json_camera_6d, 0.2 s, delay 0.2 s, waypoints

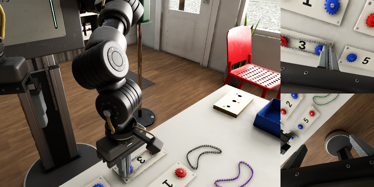R -246 56 382, 0 86 51, -98 10 -16, 110. L -40 193 514, 0 86 51, -72 36 -59, 1. Camera 452, 0 -86 -51
{"right": {"position": [-0.246, 0.056, 0.382], "rotation": [0.195, 0.503, -0.842, -0.981, 0.104, -0.165], "gripper": 0.110}, "left": {"position": [-0.040, 0.193, 0.514], "rotation": [0.694, 0.368, -0.619, -0.720, 0.360, -0.594], "gripper": 0.001}}

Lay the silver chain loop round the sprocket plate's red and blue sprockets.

{"right": {"position": [-0.245, 0.055, 0.381], "rotation": [0.200, 0.505, -0.840, -0.980, 0.107, -0.169], "gripper": 0.110}, "left": {"position": [-0.044, 0.191, 0.515], "rotation": [0.719, 0.355, -0.597, -0.695, 0.372, -0.615], "gripper": 0.000}}
